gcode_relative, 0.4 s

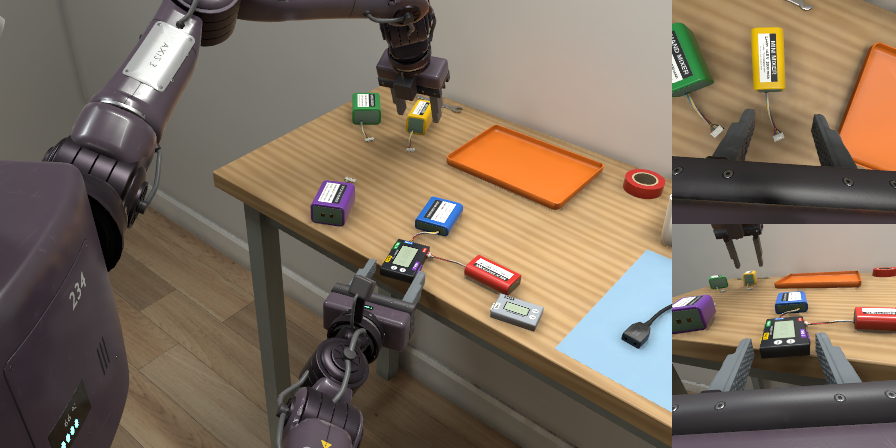R 412 359 14, 30 95 -5, 95 -30 0, 61. L 438 743 72, 15 37 -92, 93 -37 0, 56. Camera 424 -413 668, -10 80 -59, 99 11 -2

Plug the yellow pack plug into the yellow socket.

T1 G91 G1 X0.4 Y0.4 Z-0.4 A0.0 B-0.2 C-0.1 S61.4
T2 G91 G1 X-1.7 Y39.8 Z-0.5 A3.0 B-1.1 C10.3 S56.2
